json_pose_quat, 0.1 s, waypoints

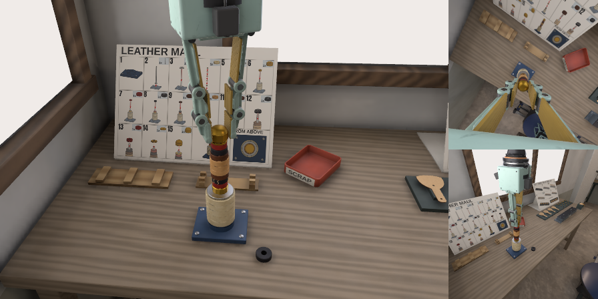R 655 691 248, 0 0 -100, 41 -91 0, 30. Camera 113 623 562, 83 9 -56, 10 -100 -2
{"arm": {"position": [0.655, 0.691, 0.248], "rotation": [0.001, 0.978, 0.207, -0.001], "gripper": 0.030}}

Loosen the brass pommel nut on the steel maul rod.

{"arm": {"position": [0.655, 0.692, 0.247], "rotation": [-0.002, 0.947, 0.320, 0.000], "gripper": 0.040}}
